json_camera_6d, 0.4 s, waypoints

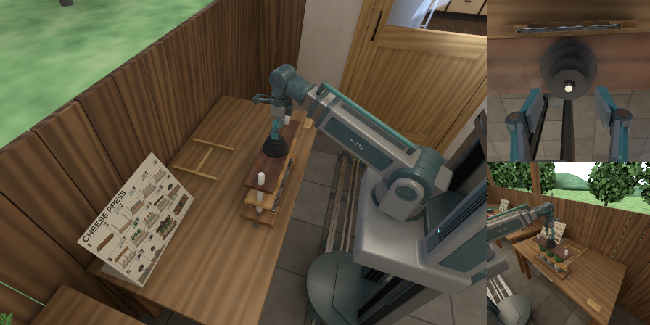R 132 -126 1051, 1 68 73, 36 -68 64, 62. Base. Camera 1030, -1 -68 -73
{"arm": {"position": [0.132, -0.126, 1.051], "rotation": [-0.934, -0.252, 0.254, 0.358, -0.684, 0.636], "gripper": 0.062}, "base": [0.000, 0.000, 0.000]}

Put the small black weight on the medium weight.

{"arm": {"position": [0.131, -0.154, 1.022], "rotation": [-0.934, -0.251, 0.255, 0.358, -0.683, 0.636], "gripper": 0.062}, "base": [0.000, 0.000, 0.000]}
